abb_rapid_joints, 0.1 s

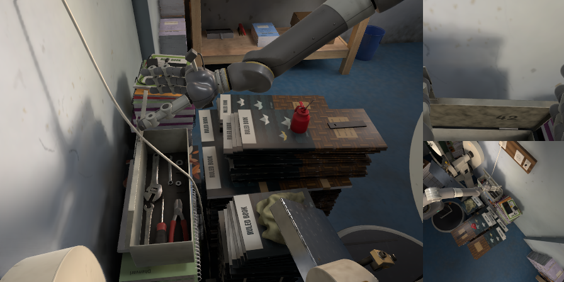R joints -50 47 23 90 -28 -33 109, 309 824 983, 2 97 -25, 100 -2 0, 152, tips 0 -93 176, 30 91 178, 0 91 178, -30 90 178. Torso joints 663. Camera -309 726 1421, 72 -7 -69, -9 -100 0
MoveAbsJ [-49.8,46.8,23.5,90.1,-28.3,-33.0,108.8], vmax, fine, tool0;
g_MoveTo 152.3;
Set_thumb [0.0,-93.2,176.1];
Set_index [30.3,90.6,178.0];
Set_middle [0.0,90.6,178.3];
Set_ring [-30.3,90.5,178.0];
Set_torso [663.5];

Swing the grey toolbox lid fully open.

MoveAbsJ [-51.7,49.4,23.6,84.6,-27.9,-30.6,107.8], vmax, fine, tool0;
Set_thumb [0.0,-91.5,176.0];
Set_index [30.3,90.2,178.2];
Set_middle [0.0,91.0,178.1];
Set_ring [-30.3,90.5,177.9];
